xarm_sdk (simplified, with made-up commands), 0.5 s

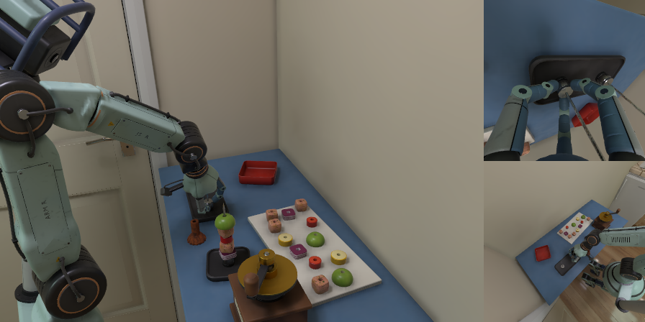R 348 123 34, 28 35 -89, 56 70 45, 22, tips 0 -19 146, 17 9 147, -16 9 146. Base. Camera -15 -738 605, 43 79 -44, 86 -51 -5
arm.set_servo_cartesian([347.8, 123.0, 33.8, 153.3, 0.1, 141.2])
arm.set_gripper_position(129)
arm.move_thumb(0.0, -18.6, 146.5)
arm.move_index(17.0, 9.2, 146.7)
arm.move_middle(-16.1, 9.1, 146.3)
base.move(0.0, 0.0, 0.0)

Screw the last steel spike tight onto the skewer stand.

arm.set_servo_cartesian([346.8, 124.5, 33.7, 153.3, 0.1, 104.9])
arm.set_gripper_position(40)
arm.move_thumb(0.0, -8.4, 142.3)
arm.move_index(3.1, 0.9, 139.0)
arm.move_middle(-3.8, 1.8, 139.8)
base.move(0.0, -0.1, 0.0)
